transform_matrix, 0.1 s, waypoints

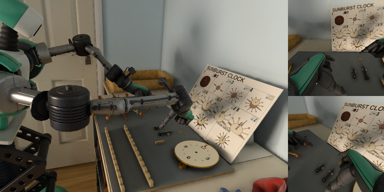R 676 -224 76, -22 45 -87, 91 42 -1, 72, tips 15 -12 123, 15 105 124, 6 43 74, -10 40 66, -22 39 59. L 617 -88 83, 22 -44 -87, -91 -42 -1, 72, tips 15 12 123, 15 -105 124, 7 -44 74, -10 -40 66, -21 -39 60. Base. Camera 331 -892 457, 30 89 -34, 95 -31 3
right matrix: -0.357 0.908 -0.219 0.676 0.791 0.419 0.447 -0.224 0.497 -0.014 -0.867 0.076; gripper: 0.072; thumb: 0.015 -0.012 0.123; index: 0.015 0.105 0.124; middle: 0.006 0.043 0.074; ring: -0.010 0.040 0.066; little: -0.022 0.039 0.059
left matrix: 0.366 -0.905 0.215 0.617 -0.789 -0.424 -0.444 -0.088 0.493 -0.008 -0.870 0.083; gripper: 0.072; thumb: 0.015 0.012 0.123; index: 0.015 -0.105 0.124; middle: 0.007 -0.044 0.074; ring: -0.010 -0.040 0.066; little: -0.021 -0.039 0.060
base: 0.000 0.000 0.000

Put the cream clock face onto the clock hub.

right matrix: -0.357 0.908 -0.219 0.676 0.791 0.419 0.447 -0.224 0.497 -0.014 -0.868 0.076; gripper: 0.070; thumb: 0.015 -0.013 0.124; middle: 0.006 0.043 0.073; ring: -0.010 0.040 0.065; little: -0.021 0.039 0.059
left matrix: 0.366 -0.905 0.215 0.618 -0.789 -0.424 -0.444 -0.088 0.493 -0.007 -0.870 0.084; gripper: 0.071
base: 0.015 -0.061 0.000
